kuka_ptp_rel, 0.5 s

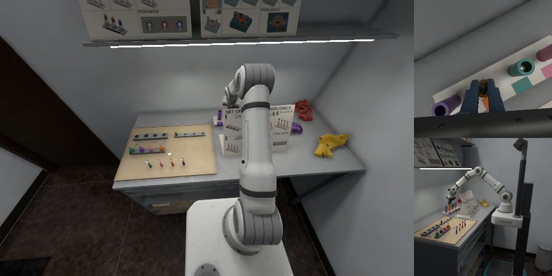R joints 4 48 83 -19 26 -145, 771 -82 128, 39 -17 -90, -40 -92 0, 13. Torso joints 583. Base. Camera 0 145 759, 63 -4 -77, -7 -100 0

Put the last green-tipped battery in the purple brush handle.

PTP_REL {A1 0.00, A2 -0.05, A3 0.08, A4 -0.01, A5 -0.01, A6 0.03}
GRIP(30.7)
